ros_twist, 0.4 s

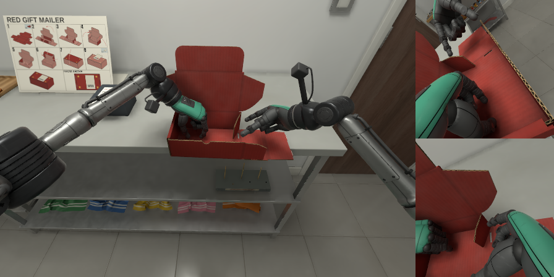R 554 -112 965, 4 83 -56, 91 -26 -32, 72, tips 15 -12 123, 16 106 123, 6 44 75, -10 40 67, -21 39 59. L 586 43 898, 0 0 -100, 3 100 0, 16, tips 15 -25 124, 15 -69 125, 6 -43 74, -10 -40 66, -21 -39 60. Base. Head 0 38. Camera 126 0 1323, 72 0 -69, 0 -100 0

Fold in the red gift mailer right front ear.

right_twist: {linear: {x: -0.071, y: -0.121, z: -0.008}, angular: {x: -0.27, y: -0.39, z: -0.44}}
right_gripper: {position: 0.072}
right_thumb: {thumb_x: 0.000, thumb_y: 0.000, thumb_z: 0.000}
right_index: {index_x: 0.000, index_y: 0.000, index_z: 0.000}
right_middle: {middle_x: 0.000, middle_y: 0.000, middle_z: 0.000}
right_ring: {ring_x: 0.000, ring_y: 0.000, ring_z: 0.000}
right_little: {little_x: 0.000, little_y: 0.000, little_z: 0.000}
left_twist: {linear: {x: 0.000, y: 0.000, z: 0.000}, angular: {x: 0.00, y: 0.00, z: 0.00}}
left_gripper: {position: 0.029}
left_thumb: {thumb_x: 0.002, thumb_y: 0.006, thumb_z: 0.000}
left_index: {index_x: 0.000, index_y: 0.000, index_z: 0.000}
left_middle: {middle_x: 0.000, middle_y: 0.000, middle_z: 0.000}
left_ring: {ring_x: 0.000, ring_y: 0.000, ring_z: 0.000}
left_little: {little_x: 0.000, little_y: 0.000, little_z: 0.000}
cmd_vel: {linear: {x: 0.000, y: 0.000}, angular: {z: 0.000}}
head: {pan: 0.00, tilt: 0.00}
